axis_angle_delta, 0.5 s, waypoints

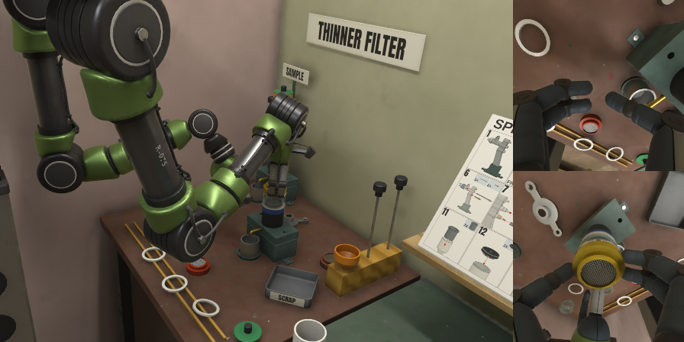R 525 -29 169, -3 3 -100, -57 -82 -1, 50, tips 0 -35 133, 12 33 133, -12 33 133. L 440 59 92, 0 0 -100, 57 -82 0, 14, tips 0 16 130, 12 -15 131, -12 -14 130. Base. Camera -112 -847 695, 52 74 -42, 83 -56 5

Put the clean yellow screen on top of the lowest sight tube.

right position: -0.1 0.1 -0.1; rotation: -0.36 0.93 0.08 0.1; gripper: 5.7; thumb: 0.0 -0.4 0.6; index: 0.0 0.4 0.6; middle: 0.0 0.4 0.6
left gripper: 1.4; thumb: 0.0 0.0 0.0; index: 0.0 0.0 0.0; middle: 0.0 0.0 0.0
